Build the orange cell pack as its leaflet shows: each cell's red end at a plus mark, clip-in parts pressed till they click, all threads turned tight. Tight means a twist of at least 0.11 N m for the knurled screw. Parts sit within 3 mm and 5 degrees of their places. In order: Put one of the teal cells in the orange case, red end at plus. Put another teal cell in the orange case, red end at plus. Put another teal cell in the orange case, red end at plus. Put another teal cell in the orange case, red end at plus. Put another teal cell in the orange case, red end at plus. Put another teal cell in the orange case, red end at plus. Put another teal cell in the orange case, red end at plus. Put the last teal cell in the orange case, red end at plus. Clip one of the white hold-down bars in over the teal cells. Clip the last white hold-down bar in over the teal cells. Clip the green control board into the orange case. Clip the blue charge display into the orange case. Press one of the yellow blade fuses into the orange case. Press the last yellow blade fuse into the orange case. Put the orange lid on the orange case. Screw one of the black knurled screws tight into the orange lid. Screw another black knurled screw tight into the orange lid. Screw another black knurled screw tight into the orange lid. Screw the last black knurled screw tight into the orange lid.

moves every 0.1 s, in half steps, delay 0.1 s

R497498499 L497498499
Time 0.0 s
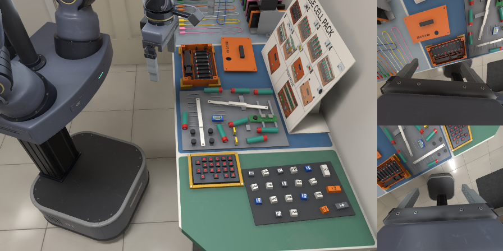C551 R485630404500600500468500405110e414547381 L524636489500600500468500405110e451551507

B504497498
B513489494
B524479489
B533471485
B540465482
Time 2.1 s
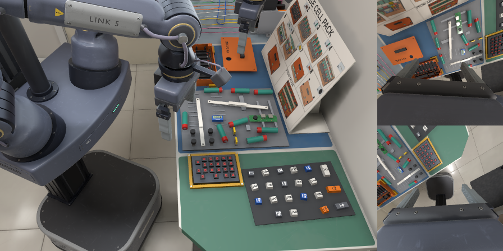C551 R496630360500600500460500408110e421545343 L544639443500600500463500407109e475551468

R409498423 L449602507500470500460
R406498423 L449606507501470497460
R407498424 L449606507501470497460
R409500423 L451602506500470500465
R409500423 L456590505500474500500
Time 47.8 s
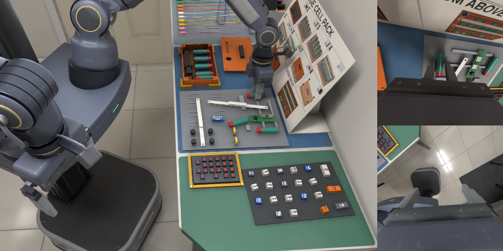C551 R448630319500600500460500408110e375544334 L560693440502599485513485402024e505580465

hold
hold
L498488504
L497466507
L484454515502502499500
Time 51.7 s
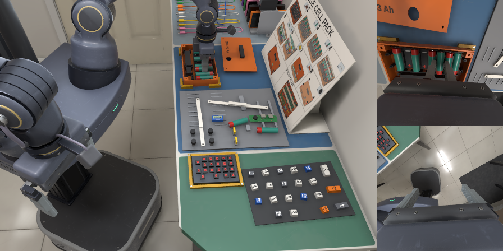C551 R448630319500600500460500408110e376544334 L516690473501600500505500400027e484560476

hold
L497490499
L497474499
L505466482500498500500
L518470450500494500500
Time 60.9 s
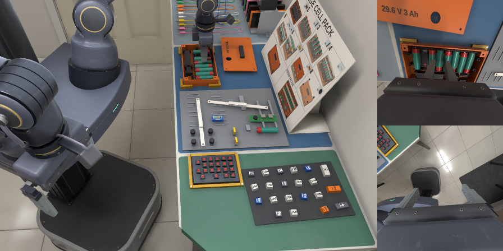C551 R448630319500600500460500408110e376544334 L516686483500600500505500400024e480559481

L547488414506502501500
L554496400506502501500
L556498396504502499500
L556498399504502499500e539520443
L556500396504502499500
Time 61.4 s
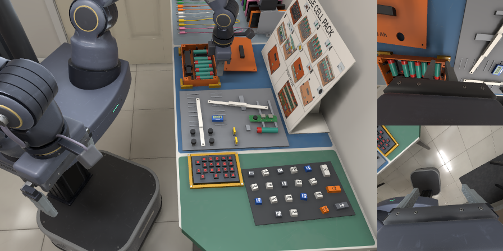C551 R448630319500600500460500408110e376544334 L530684458500600505503505400024e487560467

L556500399504502499500
L558500395504504499500
L557500398504502499500
L556500396506502498500
L555498397506502498500
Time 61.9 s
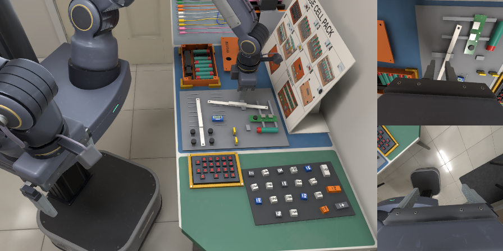C551 R448630319500600500460500408110e375544334 L546684430500599510501510401024e497568449

L556498396504502499500
L557500401504502499500
L552500408504504499500
L542502425
L521508460
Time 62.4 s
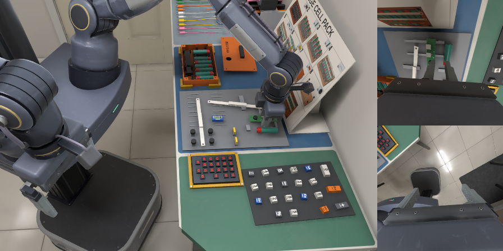C551 R448630319500600500460500408110e375544334 L561684403500599515498515401024e504583430

L506514491
L501510504
L499504503502500499500
L498500501
hold
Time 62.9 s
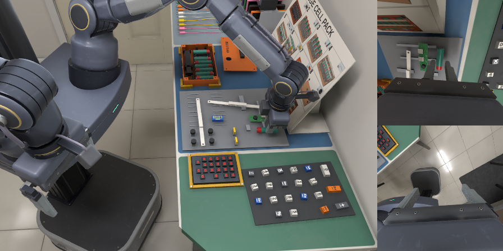C551 R448630319500600500460500408110e375544334 L563687400500599516498516401024e505588426

hold
hold
L499498503
hold
L498498504
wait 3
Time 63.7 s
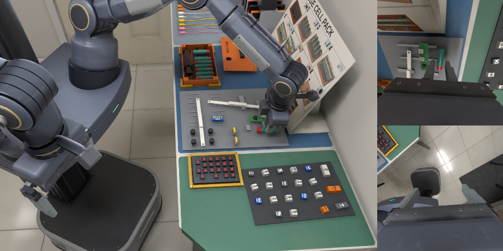C551 R448630319500600500460500408110e375544334 L563687400500599516498516401024e505588426

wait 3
L502514503
L503530505
L502530506
L499518506
L498508504
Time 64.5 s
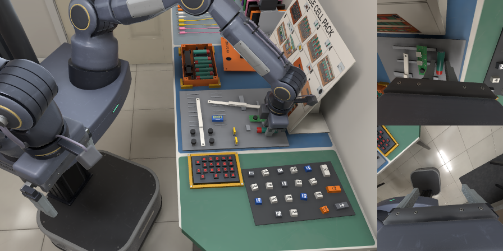C551 R448630319500600500460500408110e375544334 L564692401500599516498516401024e507591425

hold
hold
hold
L498498501498500501475
hold
hold
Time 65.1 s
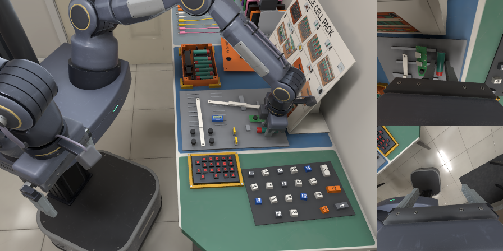C551 R448630319500600500460500408110e375544334 L563693401500599515498515401024e507592426

hold
hold
hold
L499486498
L499466496
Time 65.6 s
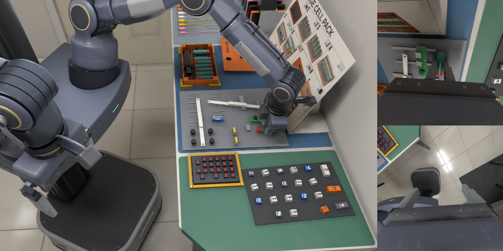C551 R448630319500600500460500408110e375544334 L563693401500599515498515401017e507592426

L490454514499500498500
L470456549497500499500
L455466584496498501500
L446484607496496501500
L441496618496496501500
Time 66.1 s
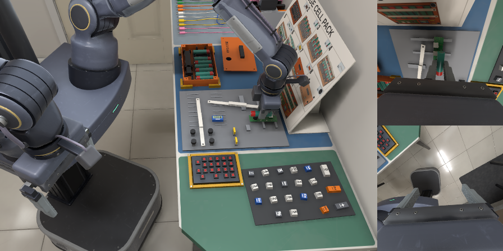C551 R448630319500600500460500408110e375544334 L557683413500599513499513401017e503579433

L436500618494498502500
L438498617494498502500
L438498617496498501500
L438500617496498501500
L439500614496498501500
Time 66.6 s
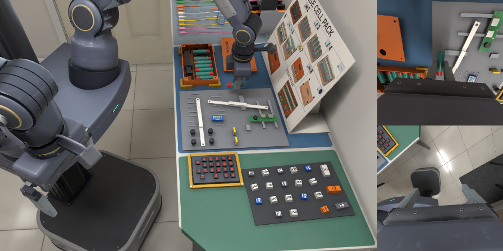C551 R448630319500600500460500408110e375544334 L540683445500600508501508400017e494565455

L439498619496496501500
L439498619494496499500
L439500614494498499500
L439500614496498501500
L441498610496498501500
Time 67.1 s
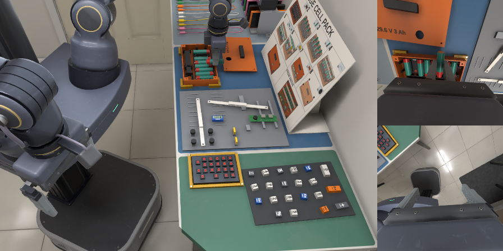C551 R448630319500600500460500408110e376544334 L524684477500600503504503400017e483559475

L449498601496498501500
L464504569
L481514534
L494514506
hold
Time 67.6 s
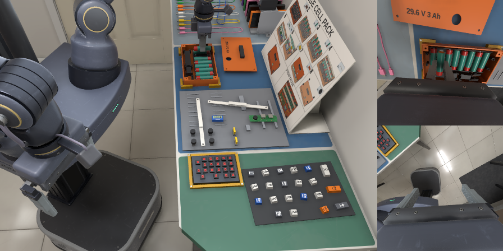C551 R448630319500600500460500408110e376544334 L515686495500600500505500400017e476559486

L499500498
hold
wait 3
L499498498
hold
hold
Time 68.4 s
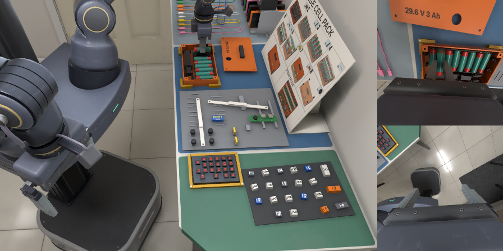C551 R448630319500600500460500408110e376544334 L515686495500600500505500400017e477559486

L497498499
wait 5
L499508498
L499516498
L498516501
L498512501
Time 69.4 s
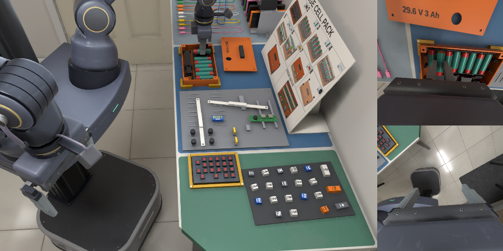C551 R448630319500600500460500408110e376544334 L515689495500600500505500400017e479560486

L498506501
L497504499
hold
hold
hold
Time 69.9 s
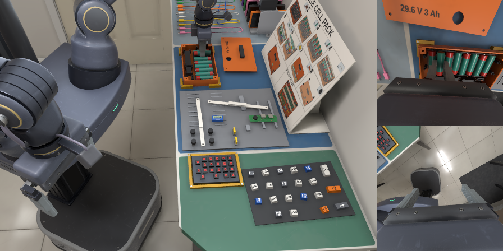C551 R448630319500600500460500408110e376544334 L515691495500600500505500400017e480562487

L497498499499500498510
L498498501499500498508
L498498501
hold
L499490498
L497474499
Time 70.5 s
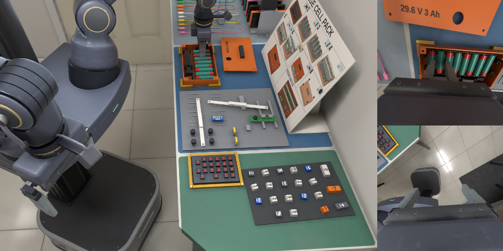C551 R448630319500600500460500408110e376544334 L515691495500600500505500400025e480562487

L504466481500502500500
L520470446502506499500
L533480419502508499500
L541490399499510498500e522500464
L541496392499512498500e528506463
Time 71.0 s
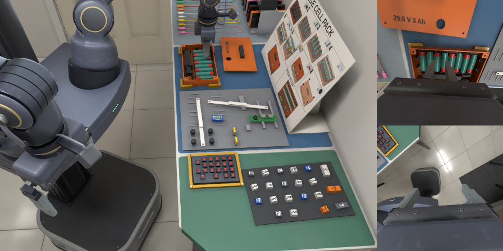C551 R448630319500600500460500408110e376544334 L519684485501600500501500400025e479558481

L544498388499512498500
L545498389501510497500
L543498391501510497500
L544498388498512497500
L544498388498512497500
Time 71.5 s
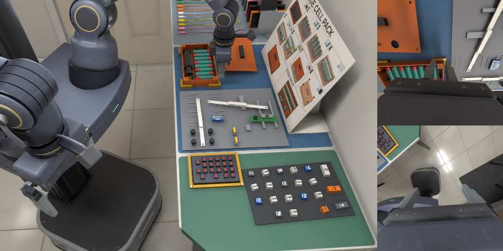C551 R448630319500600500460500408110e376544334 L532684455503600500491501400025e487560468

L542498393499512498500
L536498409499510498500
L524504439499506498500
L510512472
L501514494
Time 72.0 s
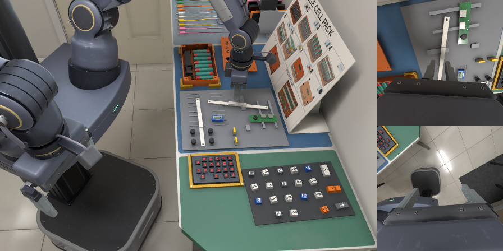C551 R448630319500600500460500408110e375544334 L542684429504600499482500402025e495565454

L498508501
hold
hold
hold
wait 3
L501516502
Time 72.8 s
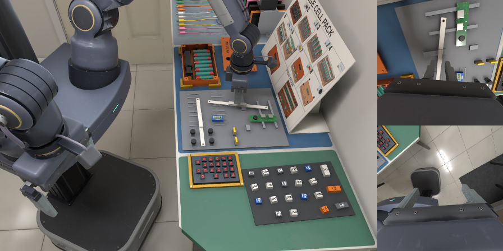C551 R448630319500600500460500408110e375544334 L542686428504600499482500402025e496567454

L503532501
L503530501
L501520502
hold
L498502501
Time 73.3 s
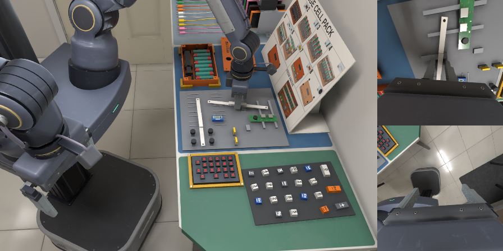C551 R448630319500600500460500408110e375544334 L543692428504600499482500402025e499570452

hold
hold
L498498501500500500475
hold
hold
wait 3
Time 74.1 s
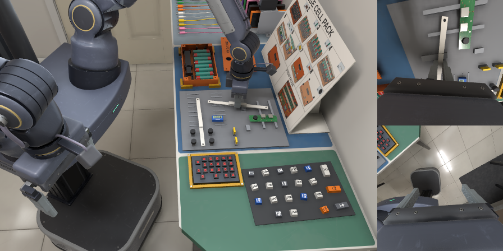C551 R448630319500600500460500408110e375544334 L543692428504600499482500402011e500571452

L498490501
L497472499
L490458514500514500500
L478452543500540500500
L466462575501562502500
L456480598501572502500
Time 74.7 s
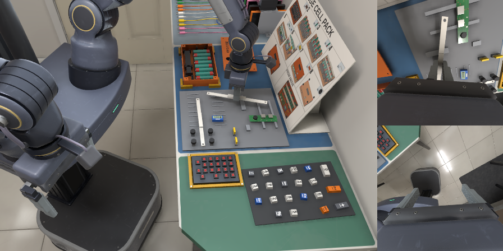C551 R448630319500600500460500408110e375544334 L541685432504600499469500405011e495566458

L451496608502576503500
L449502612502578503500
L448502611503578501500
L450500609503576501500
L453500603503572501500
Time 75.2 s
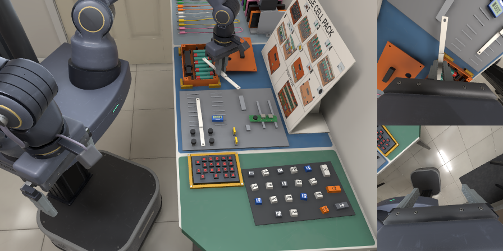C551 R448630319500600500460500408110e376544334 L528683461501600498414500449011e484561480

L459500591503564501500
L472504564503546501500
L485514529
L494516506
hold
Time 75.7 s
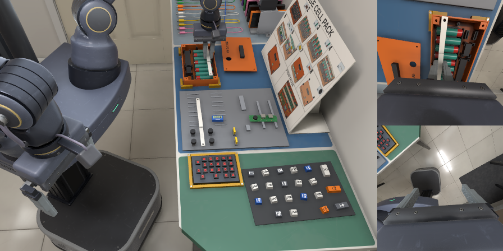C551 R448630319500600500460500408110e376544334 L520685481500600500400500494011e476561490

L499500498500500500500
hold
hold
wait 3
L498506501
L498514501
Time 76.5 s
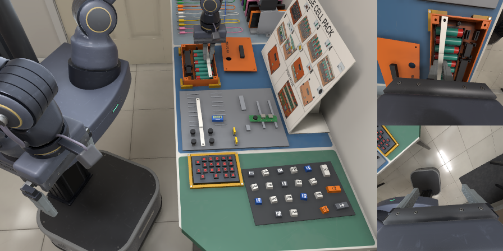C551 R448630319500600500460500408110e376544334 L520686481500600500400500494011e477562490

L498514501
L497510499
L497508499
L497506499
L498502501
